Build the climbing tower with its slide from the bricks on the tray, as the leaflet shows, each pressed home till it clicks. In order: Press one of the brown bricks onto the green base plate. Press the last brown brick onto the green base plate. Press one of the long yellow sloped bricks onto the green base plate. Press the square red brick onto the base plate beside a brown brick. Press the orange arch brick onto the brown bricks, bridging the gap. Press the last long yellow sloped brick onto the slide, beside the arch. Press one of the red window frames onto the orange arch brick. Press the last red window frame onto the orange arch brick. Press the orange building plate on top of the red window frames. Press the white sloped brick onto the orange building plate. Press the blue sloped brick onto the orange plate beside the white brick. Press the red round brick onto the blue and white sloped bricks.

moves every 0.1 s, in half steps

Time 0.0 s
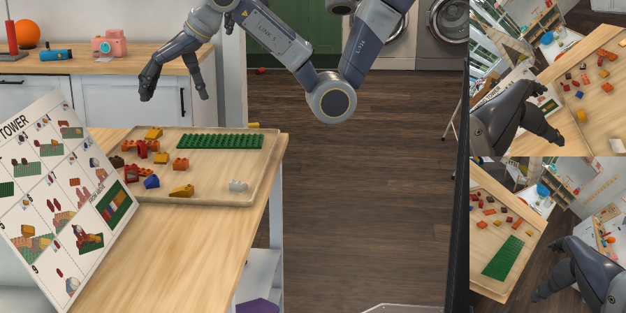C521 R504582698500600500402500518096t515488623i521606624m504606625r487607622l472604602e570569749 L463594590500600500598500481096t515512623i521394624m504394625r487393622l472396602e542596585

R502498500 L502498500
R502504500 L502504500
R502514500e500516500 L502516500e500516500
R502530500e498532500 L502530500e498532500
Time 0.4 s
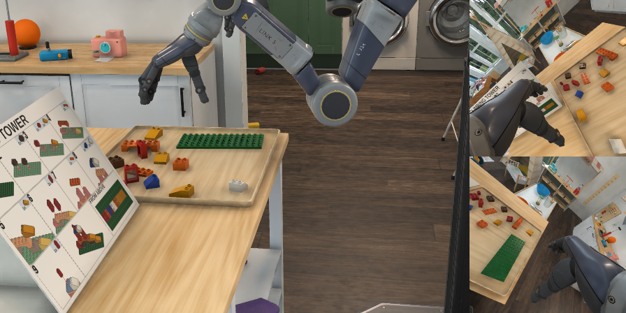C521 R504585698500600500402500518096t515488623i521606624m504606625r487607622l472604602e570571749 L463596590500600500598500481096t515512623i521394624m504394625r487393622l472396602e542598585

R502542500e500542500 L502542500e498542500
R502550500e504548499 L502550500e504544501
R502548500e504548497 L502548500e506544501
R504542497e500542498 L504540499e502540500
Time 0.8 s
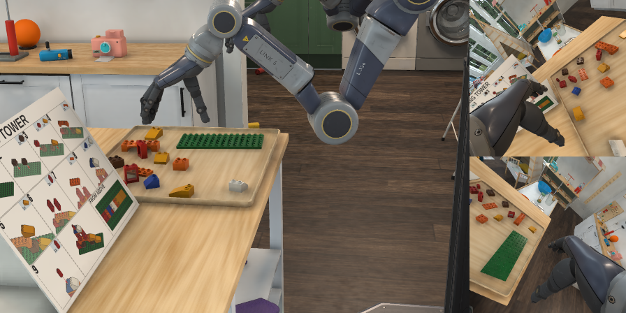C521 R504595698500600500402500518096t515488623i521606624m504606625r487607622l472604602e571581749 L463607590500600500598500481096t515512623i521394624m504394625r487393622l472396602e543607585

R504536497e498538500 L502536500e498538500
R502534500e498536500 L502536500e496538501
R502536500e498538500 L502536500e498538500
R502538500e500540500 L502538500e498538500
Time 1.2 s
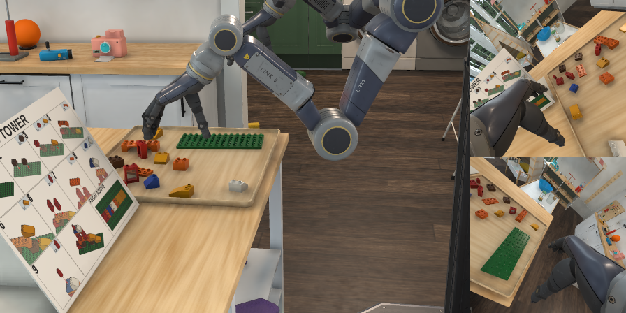C521 R504604698500600500402500518096t515488623i521606624m504606625r487607622l472604602e571589749 L463615590500600500598500481096t515512623i521394624m504394625r487393622l472396602e543616585

R502538500e498540500 L502538500e498538498
R502532500e496536501 L502532500e494538499
R502520500e492526502 L502520500e490530500
hold
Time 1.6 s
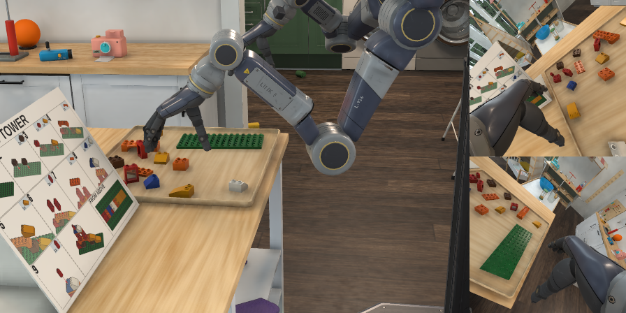C521 R504610698500600500402500518096t515488623i521606624m504606625r487607622l472604602e570597749 L463622590500600500598500481096t515512623i521394624m504394625r487393622l472396602e542624585

R502500500
hold
hold
hold
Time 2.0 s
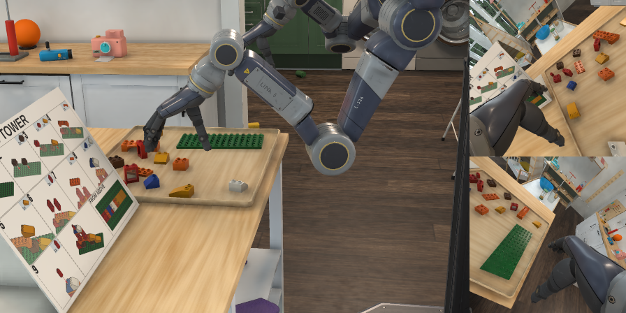C521 R504610698500600500402500518096t515488623i521606624m504606625r487607622l472604602e570597749 L463621590500600500598500481096t515512623i521394624m504394625r487393622l472396602e542624585

B500501502
B503504511
B507510526
B511516541
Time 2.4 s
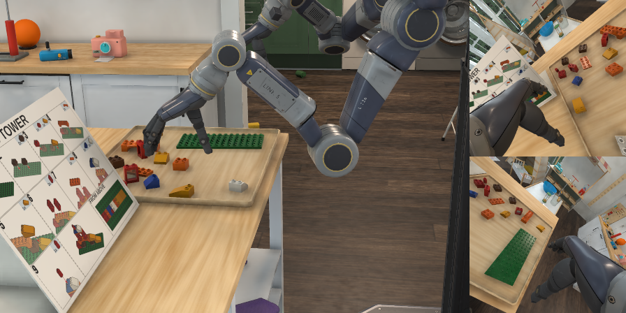C521 R499610691500600499401500513096t515488623i521606624m504606625r487607622l472604602e564597746 L464621581500600499599500487096t515512623i521394624m504394625r487393622l472396602e542624581

B513522554
B515526563
R503498495 B516528568
B516527568
